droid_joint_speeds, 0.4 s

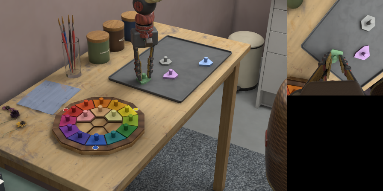R joints 20 35 27 75 0 42 44, 658 -223 887, 1 0 -100, -90 -43 -1, 27. Torso joints 263. Base. Camera 339 1233 1721, 18 -83 -53, -98 -21 0

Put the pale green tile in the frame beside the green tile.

[0.00, 0.00, 0.00, 0.00, 0.00, 0.00, 0.00, 1.00, 0.000, 0.000, 0.000, 0.000]
